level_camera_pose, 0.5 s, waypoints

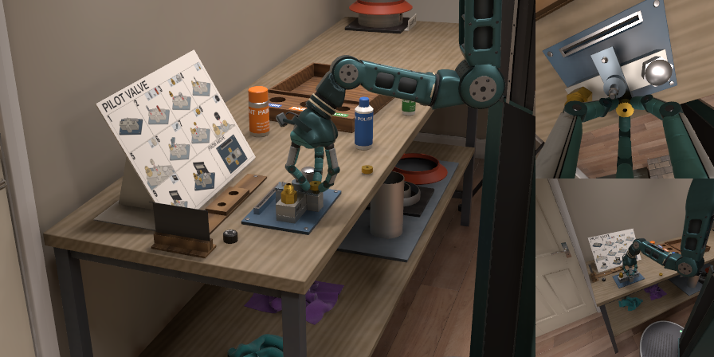R 74 717 1597, 0 100 0, 96 0 28, 21, tips 0 -19 151, 16 9 151, -17 10 152. Base. Camera 1636, -1 40 91, 100 3 0
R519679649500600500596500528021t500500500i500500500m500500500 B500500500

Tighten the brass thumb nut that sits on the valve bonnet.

R519679649500600500558500582025t500497501i502502501m498500500
